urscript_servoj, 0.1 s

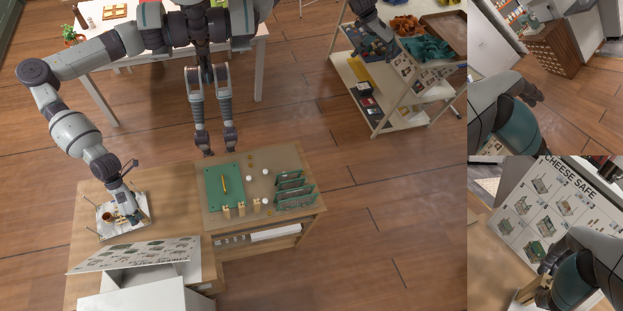R joints 119 64 -116 104 65 -40 39, 747 -343 140, -1 -1 -100, 97 25 -1, 25, tips 21 35 153, 34 79 155, 9 80 154. L joints 88 136 -63 128 74 -72 69, 267 739 409, 0 1 -100, -38 -92 -1, 119, tips 22 14 152, 30 -130 154, 6 -130 154. Torso joints 488. Base. Camera 1173 57 1210, -52 3 -86, 12 99 -4
servoj([2.0849, 1.1119, -2.0211, 1.8103, 1.1340, -0.6941, 0.6813]) # right
rq_move(202) # right
set_thumb([0.021, 0.035, 0.153]) # right
set_index([0.034, 0.079, 0.155]) # right
set_middle([0.009, 0.080, 0.154]) # right
servoj([1.5430, 2.3775, -1.1038, 2.2295, 1.2987, -1.2564, 1.2050]) # left
rq_move(0) # left
set_thumb([0.022, 0.014, 0.152]) # left
set_index([0.030, -0.130, 0.154]) # left
set_middle([0.006, -0.130, 0.154]) # left
set_torso([0.488])
set_base([0.000, 0.000, 0.0000])

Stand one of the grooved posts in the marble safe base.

servoj([2.1388, 1.1236, -2.0124, 1.8305, 1.1931, -0.7438, 0.6470]) # right
rq_move(179) # right
set_thumb([0.021, 0.028, 0.153]) # right
set_index([0.034, 0.087, 0.155]) # right
set_middle([0.009, 0.087, 0.154]) # right
servoj([1.5408, 2.3750, -1.1109, 2.2299, 1.2927, -1.2547, 1.2075]) # left
set_torso([0.490])
